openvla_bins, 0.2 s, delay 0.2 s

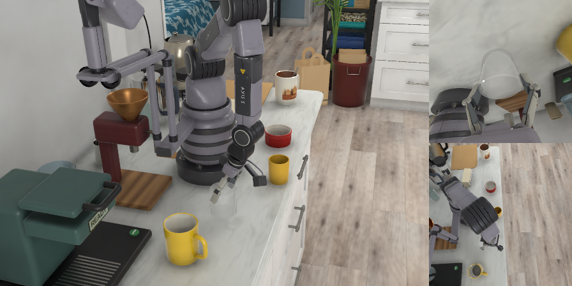R 22 123 1255, -27 74 62, -55 40 -73, 69. Camera 776, -4 -88 -46

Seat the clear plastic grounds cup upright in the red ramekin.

150 102 143 127 125 126 164
